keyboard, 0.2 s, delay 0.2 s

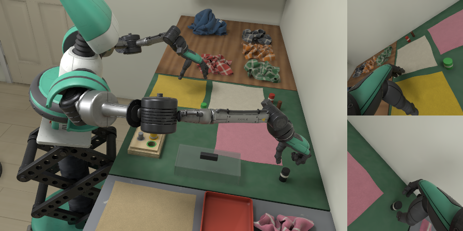R 410 712 718, 0 100 1, 100 0 9, 48, tips 15 15 124, 24 78 125, 6 78 125, -10 40 66, -21 39 60. L 121 705 1226, 0 100 0, -99 0 -17, 96, tips 15 12 123, 21 -106 124, 4 -106 125, -13 -107 122, -28 -104 102. Base. Camera 1643, 3 60 80, 100 -5 0

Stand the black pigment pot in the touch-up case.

R> f4 x3 thumb 0 2 0
